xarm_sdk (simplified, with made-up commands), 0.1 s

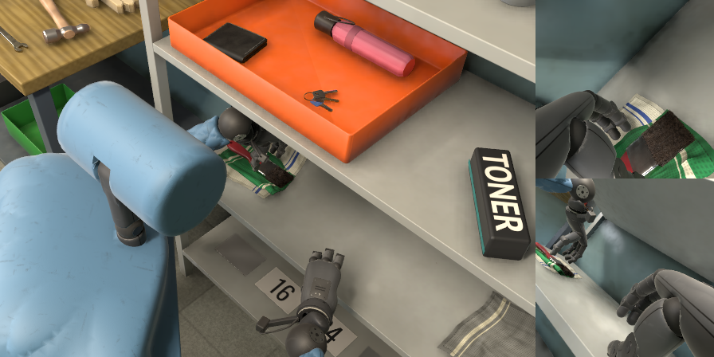R 522 151 64, 28 58 -77, 33 69 64, 31, tips 17 23 123, 26 70 125, 6 70 125, -15 70 121. L 470 520 45, -5 12 -99, -79 -61 -4, 55, tips 16 -10 124, 27 -82 125, 6 -82 125, -15 -77 121. Camera 289 -519 1087, 12 68 -73, 99 -16 2
right.set_servo_cartesian([522.0, 150.7, 64.5, 140.0, 0.0, 154.6])
right.set_gripper_position(271)
right.move_thumb(16.9, 23.1, 123.3)
right.move_index(25.6, 70.0, 124.5)
right.move_middle(5.6, 70.5, 124.8)
right.move_ring(-14.6, 70.0, 120.8)
left.set_servo_cartesian([470.2, 520.5, 45.1, -177.7, 7.3, -52.4])
left.set_gripper_position(491)
left.move_thumb(16.5, -10.0, 123.8)
left.move_index(26.7, -81.8, 124.9)
left.move_middle(5.6, -82.0, 125.4)
left.move_ring(-15.3, -77.3, 120.8)

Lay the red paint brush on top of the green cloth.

right.set_servo_cartesian([522.0, 150.8, 64.4, 140.0, 0.0, 154.6])
right.set_gripper_position(273)
right.move_thumb(16.9, 23.2, 123.3)
right.move_index(25.7, 69.9, 124.3)
right.move_middle(5.6, 70.4, 124.8)
right.move_ring(-14.3, 70.1, 121.5)
left.set_servo_cartesian([481.2, 493.2, 63.3, -176.8, 6.3, -52.3])
left.set_gripper_position(511)
left.move_thumb(17.5, -9.9, 123.8)
left.move_index(27.3, -83.2, 124.9)
left.move_middle(5.6, -84.3, 124.4)
left.move_ring(-15.8, -83.8, 120.7)
